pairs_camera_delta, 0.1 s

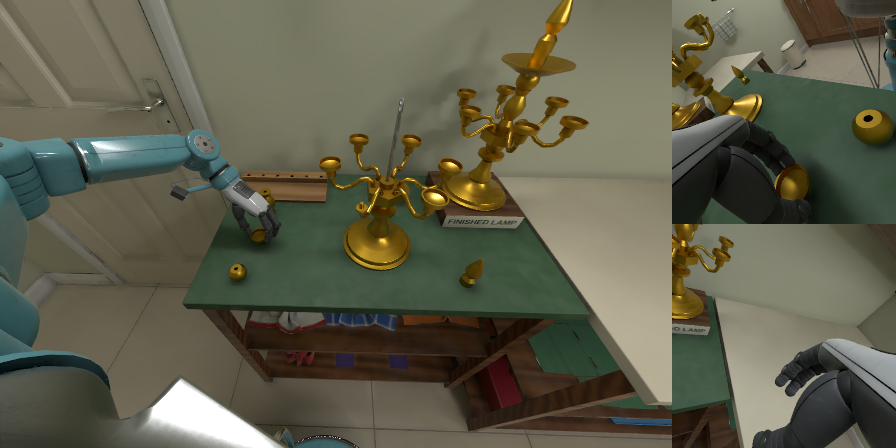R 452 62 209, -9 62 78, 76 -47 45, 52, tips 15 13 124, 24 80 125, 6 80 125. L -190 23 614, 0 75 66, -96 -18 21, 36, tips 15 -20 124, 24 -72 126, 6 -72 125. Base. Camera 489, 0 -69 -72

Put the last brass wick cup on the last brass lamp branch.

R: position x=+0 y=+0 z=+0 grip=-1 thumb thumb_x=+0 thumb_y=+0 thumb_z=+0 index index_x=+0 index_y=+0 index_z=+0 middle middle_x=+0 middle_y=+0 middle_z=+0 | L: position x=+0 y=-11 z=-12 grip=-15 thumb thumb_x=+1 thumb_y=-13 thumb_z=-2 index index_x=-1 index_y=+7 index_z=-2 middle middle_x=+0 middle_y=+6 middle_z=-2
